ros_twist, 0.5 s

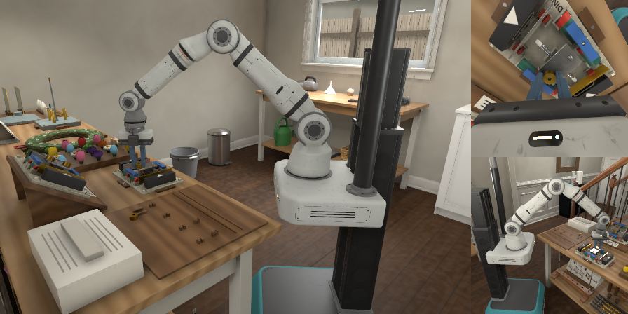R 664 -10 59, 0 0 -100, -100 -10 0, 23. Base. Camera 257 1040 459, 5 -94 -33, -100 -6 0

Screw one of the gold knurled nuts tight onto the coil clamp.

twist: {linear: {x: 0.002, y: 0.000, z: 0.000}, angular: {x: 0.00, y: 0.00, z: -2.24}}
gripper: {position: 0.000}
cmd_vel: {linear: {x: 0.000, y: 0.000}, angular: {z: 0.000}}
